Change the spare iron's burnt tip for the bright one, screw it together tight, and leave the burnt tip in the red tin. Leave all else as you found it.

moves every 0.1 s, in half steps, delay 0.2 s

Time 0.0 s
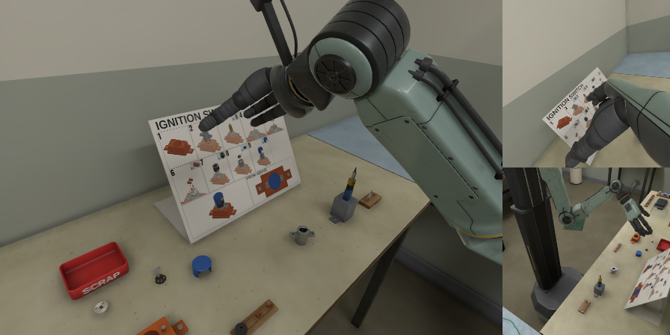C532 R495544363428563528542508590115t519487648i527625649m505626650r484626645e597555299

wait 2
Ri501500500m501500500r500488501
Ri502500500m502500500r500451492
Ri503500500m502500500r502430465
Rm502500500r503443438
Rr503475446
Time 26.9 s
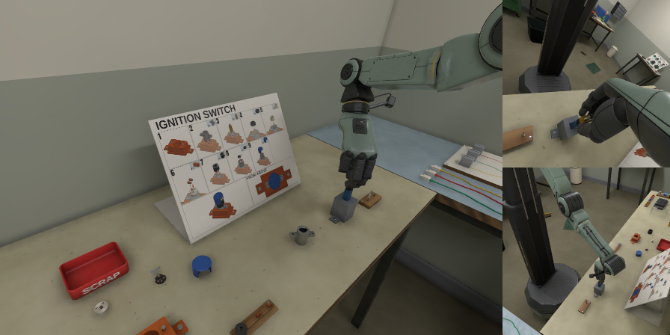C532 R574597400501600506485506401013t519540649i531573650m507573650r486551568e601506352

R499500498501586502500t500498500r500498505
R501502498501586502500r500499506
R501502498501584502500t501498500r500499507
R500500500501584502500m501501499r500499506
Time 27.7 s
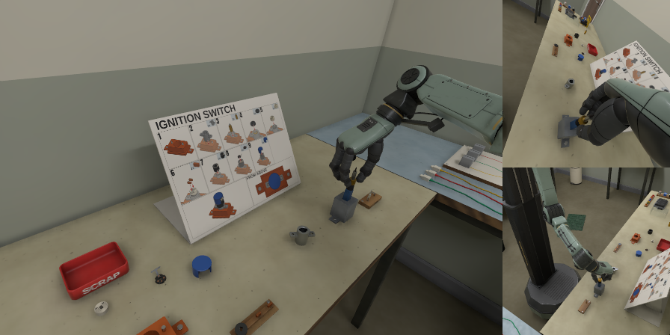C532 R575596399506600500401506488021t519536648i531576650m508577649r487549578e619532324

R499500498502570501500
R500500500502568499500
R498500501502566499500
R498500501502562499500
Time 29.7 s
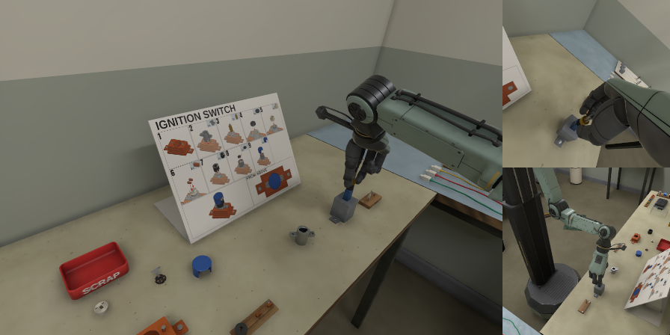C532 R574597399494600497573506569022t520536648i531577650m509576650r487549580e608537306

R501500502496580499500
R500500500498582499500
R500498500498582501500
R500498500498582501500
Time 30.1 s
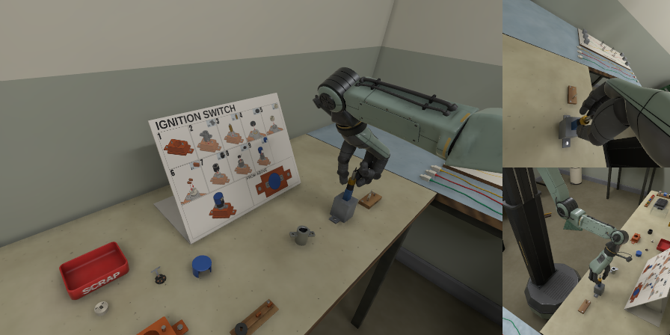C532 R574597399493600500599507514022t520536648i531577650m509576650r487549580e598529321

R500498500496582501500
R500498500496582501500
R502498501496576501500
R500498500497546503500
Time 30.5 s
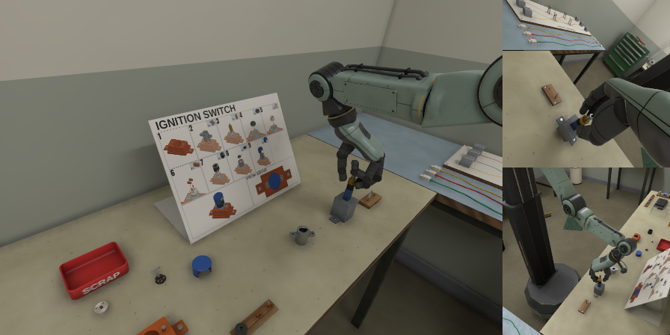C532 R574597399495600504588506453022t520536648i531577650m509576650r487549580e592516337

R499496498499516502500
hold
hold
R500502500t500501500m500498500
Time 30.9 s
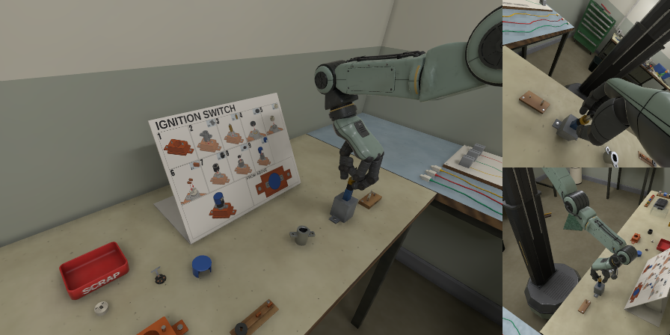C532 R574597400496600505565506425022t520536648i531577650m509576650r487549580e591508346

R501502502498498501500t500504500i500496500m500495500
R501502502498494501500m500495500
R500500500501492502500t500504500i500496500m500495500
R499500498501488502500t500503500i500496500m499500500
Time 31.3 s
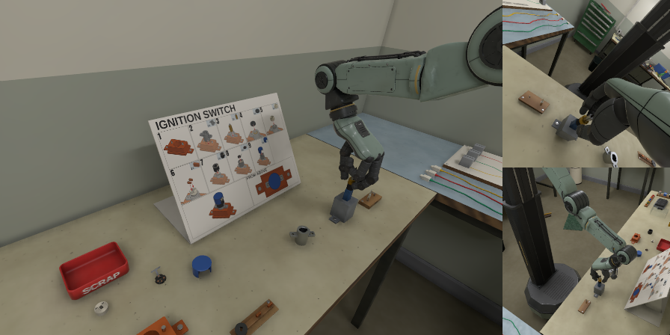C532 R574597399496600504566506425019t520537648i531576650m509574650r487549580e591507346

R500500500500480500500t500504500i500496500
R500500500500456500500t500502499i499500500m500497499r500500499
R498500501500432500500t500505498i499499499m500494498r500500496
R498500499502422499500t500507498i499498499m500494498
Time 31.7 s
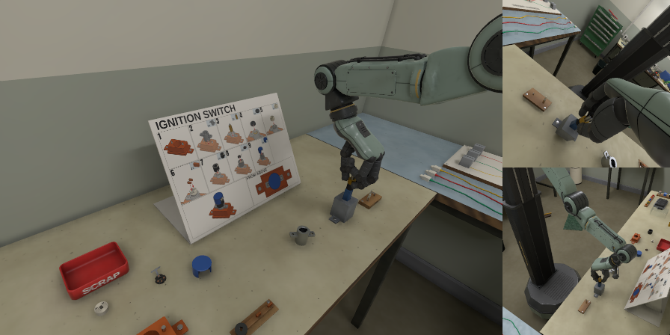C532 R574597399495600504573506432012t520540649i531571650m508572650r487549580e591510344

R499500498502418499500t500508497i499496498r500500496
R500500500502418499500t500509497i499495498m500495498r500500497
R500500500502420499500r500500497
R500500500502420501500r500501497
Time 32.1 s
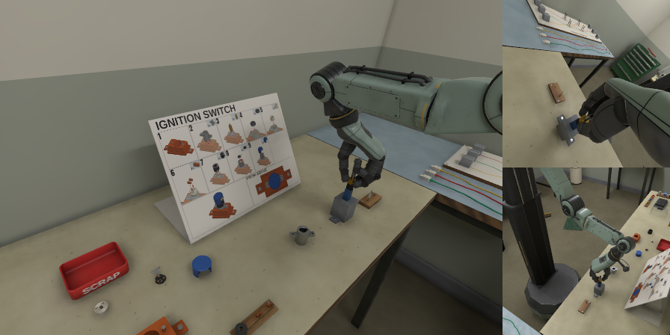C532 R574597399493600500598507482010t520542648i530572650m508570650r487549575e594522330

R500500500502420501500r500501497
R500500500502420501500r500501497
R499500498502418501500
R500500500502422501500t499509498r500501497
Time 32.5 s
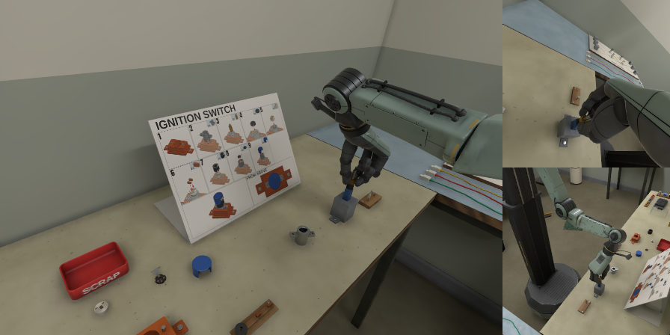C532 R574597399494600496590507542010t520542648i530572649m508570650r486550571e602533314

R498500501502428501500
R500500500502430501500
R500500500502434501500
R500500500501438502500
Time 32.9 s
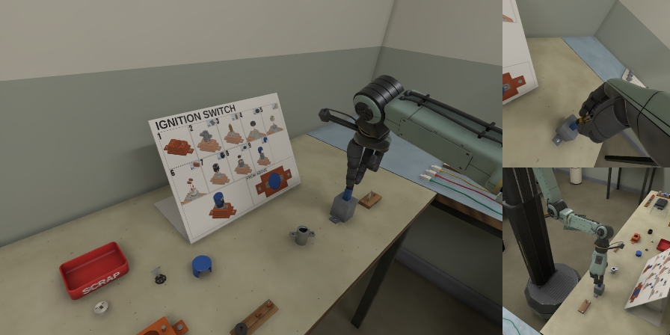C532 R574596399497600494551507586010t520542648i530572649m508570650r486551568e612539302

R500500500500440500500
R500500500502440499500
R500500500501442502500
R500500500501444502500
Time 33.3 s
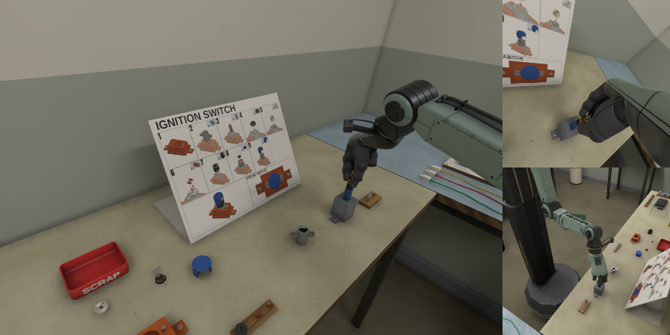C532 R575596399500600493504507600010t520542648i530572649m508570650r486551568e618541296

R500500500501444502500
R500500500501442502500
R500500500500442500500
R500500500500442500500
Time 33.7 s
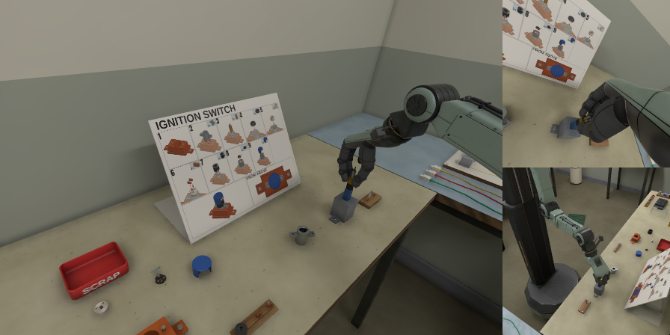C532 R575596399502600494461506592010t520542648i530572649m508570650r486551568e621541296

R500500500500442500500
R500500500498440501500
R500500500498434501500
R500500500501432502500
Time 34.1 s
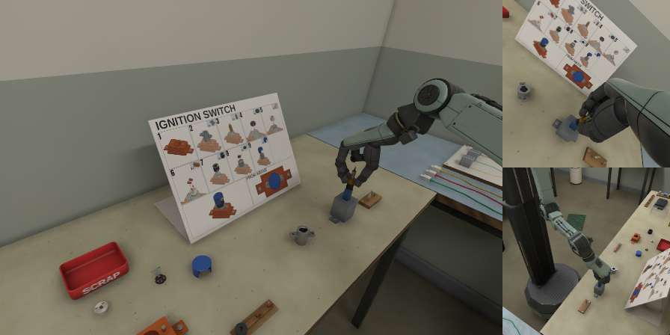C532 R575596399505600496425506566010t520542648i530572649m508570650r486551568e621540302

R502500499500428500500
R502500499500424500500
R500500500498420501500
R499498502498416501500
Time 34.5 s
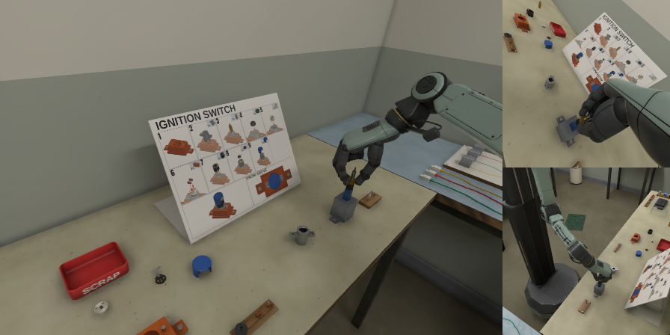C532 R575597399506600499402506519010t520542648i530572649m508570650r486551568e620536314

R499498502499414498500
R500498500499414498500
R500498500499416498500
R500498500500416500500
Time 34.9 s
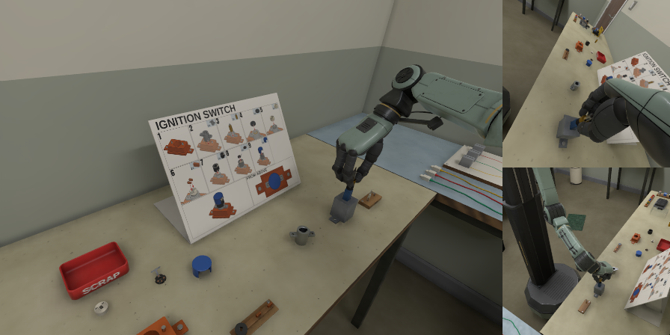C532 R575597399505600503410505457010t520542648i530572649m508570650r486551568e616527332

R500498500499414498500
R500498500499412498500
R500498500499412498500t499509497i500496499r500501500
R500498500501412498500
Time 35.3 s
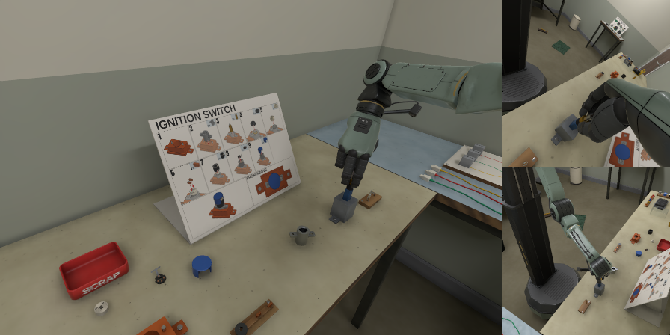C532 R575597399501600506454505411010t520542648i530572649m508570650r486551568e607513347

R500498500501428498500
R500498500501464498500
hold
Rt499510497i499494499m500494498
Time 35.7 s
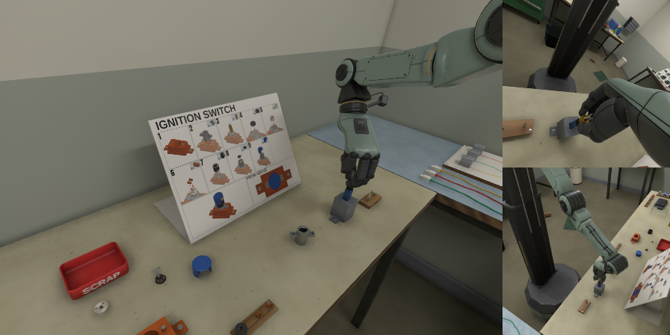C532 R574596399497600505515505401009t519542648i531572649m508570650r486552568e596501354

hold
Rt500508498i499496499m500495498
Rt500503499i500499499m500498499
R500502500500504500500t501500500i500501500m500501500
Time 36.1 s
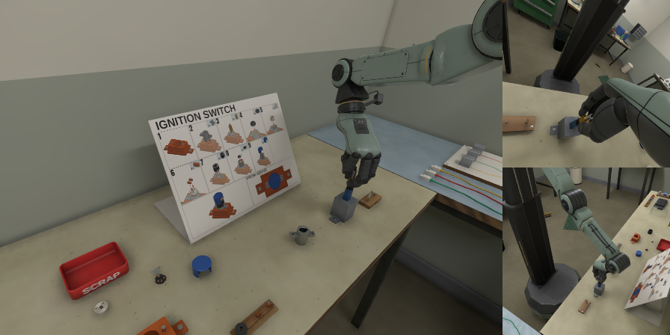C532 R575596400498600505519506402009t519542648i531571650m508570650r486552568e596501354

R500500500500506500500t500499500i500501500
R500500500500514500500i500502500m500501500
R502500499500544500500t500499500
R502500499500574500500t500497500i500504500m500503500
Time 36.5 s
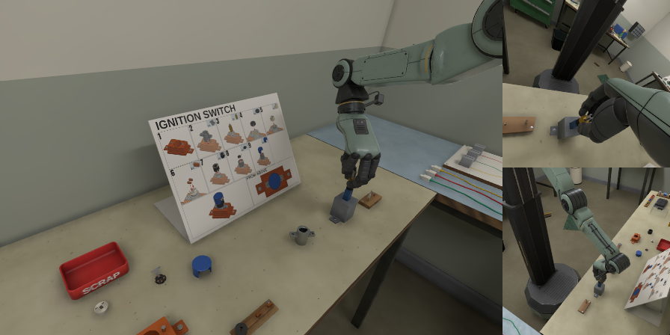C532 R574596399498600506516506401012t519541648i531572650m508572650r486552568e596501354

R502500499500584500500
R502500499500586500500i500502500
R500500500500586500500i500499500m500502500r500499502
R499502498501586502500r500499503
